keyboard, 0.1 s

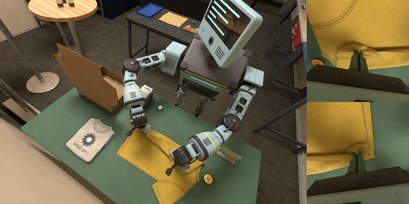R 14 862 395, 9 98 16, -86 -1 52, 4. L 227 851 194, 14 99 9, -51 0 86, 4. Base. Camera 900, 8 81 58, 99 -10 0

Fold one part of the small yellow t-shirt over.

R> a1 f3 s1 x4 L> a1 f5 s2 x4
